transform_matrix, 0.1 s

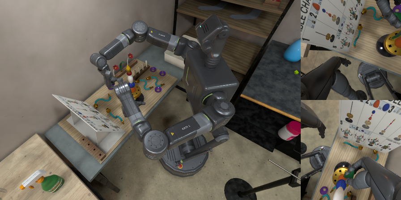R 469 -169 1103, -70 -25 -67, 57 38 -73, 4, tips 15 36 126, 25 54 126, 7 56 126, -10 43 56, -21 40 53. L 385 26 1078, -65 -12 -75, -74 -13 66, 96, tips 15 12 123, 23 -106 124, 6 -106 125, -10 -40 66, -22 -39 60. Base. Camera 346 559 1876, -5 -59 -80, -99 14 -4
right matrix: -0.432 0.573 -0.697 0.469 0.894 0.376 -0.246 -0.169 0.121 -0.729 -0.674 1.103; gripper: 0.004; thumb: 0.015 0.036 0.126; index: 0.025 0.054 0.126; middle: 0.007 0.056 0.126; ring: -0.010 0.043 0.056; little: -0.021 0.040 0.053
left matrix: 0.177 -0.739 -0.650 0.385 -0.984 -0.133 -0.116 0.026 -0.001 0.660 -0.751 1.078; gripper: 0.096; thumb: 0.015 0.012 0.123; index: 0.023 -0.106 0.124; middle: 0.006 -0.106 0.125; ring: -0.010 -0.040 0.066; little: -0.022 -0.039 0.060
base: 0.000 0.000 0.000

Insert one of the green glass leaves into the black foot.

right matrix: -0.433 0.572 -0.697 0.475 0.893 0.376 -0.247 -0.172 0.121 -0.729 -0.673 1.106; gripper: 0.007; thumb: 0.015 0.035 0.126; index: 0.025 0.057 0.126; middle: 0.007 0.059 0.126; ring: -0.010 0.044 0.055; little: -0.021 0.041 0.053
left matrix: 0.176 -0.748 -0.641 0.386 -0.984 -0.129 -0.120 0.027 0.007 0.652 -0.758 1.078; ring: -0.010 -0.040 0.067; little: -0.021 -0.039 0.060
